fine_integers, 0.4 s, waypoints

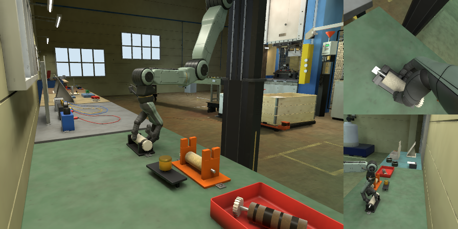R 583 157 44, 50 2 -87, -86 -4 -50, 34, tips 20 29 148, 30 82 149, 8 82 149, -13 48 78. Base. Camera 873 1032 330, -44 -88 -19, -90 45 0
58311,15658,4377,-19617,18823,-5078,3403,1952,2888,14817,3050,8193,14935,810,8207,14922,-1346,4827,7802,0,0,0

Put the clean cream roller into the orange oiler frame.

58311,15658,5777,-19617,18823,-5076,1802,2453,7085,13290,2855,6090,14334,689,6103,14118,-1344,4827,7234,-28,0,0
